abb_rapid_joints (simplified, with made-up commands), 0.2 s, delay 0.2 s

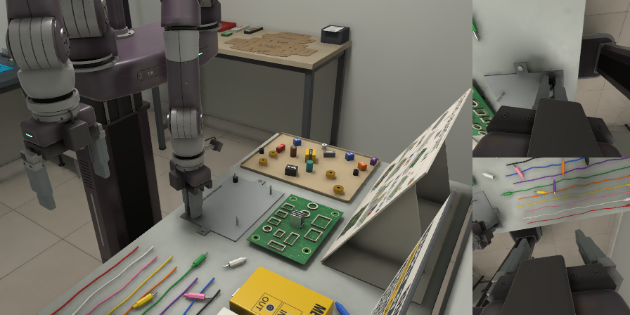R joints 45 20 21 112 0 27 -45, 299 -428 243, 0 1 -100, 0 -100 -1, 94. L joints -56 67 16 81 0 15 -50, 296 -154 20, 0 0 -100, -96 27 0, 12. Torso joints 827. Base. Camera 833 -739 606, -50 71 -50, 82 57 -2
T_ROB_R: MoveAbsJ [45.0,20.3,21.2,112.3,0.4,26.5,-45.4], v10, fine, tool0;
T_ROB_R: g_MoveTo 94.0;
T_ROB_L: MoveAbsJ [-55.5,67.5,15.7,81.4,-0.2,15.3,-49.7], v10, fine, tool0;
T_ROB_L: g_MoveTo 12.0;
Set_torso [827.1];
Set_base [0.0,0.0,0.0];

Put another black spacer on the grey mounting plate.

T_ROB_R: MoveAbsJ [45.0,20.2,21.2,112.3,0.4,26.5,-45.4], v10, fine, tool0;
T_ROB_L: MoveAbsJ [-55.5,67.3,15.8,81.5,-0.1,15.0,-49.8], v10, fine, tool0;
T_ROB_L: g_MoveTo 27.0;
